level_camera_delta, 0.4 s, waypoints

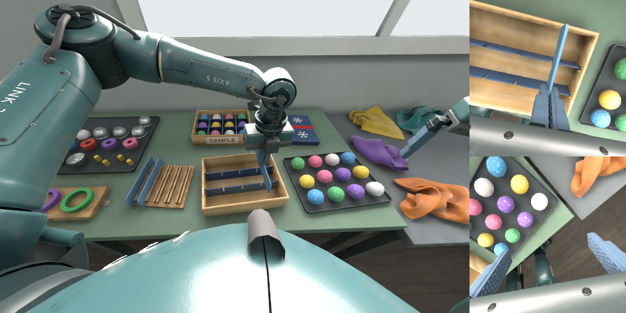R 428 246 207, 0 100 -1, 88 0 -47, 110. L 79 343 292, 0 100 0, 99 0 14, 2. Base. Head 8 48. Camera 459, 0 74 67, 100 0 0

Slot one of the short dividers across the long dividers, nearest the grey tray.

R500500500 L499523498493499500498 B500500500
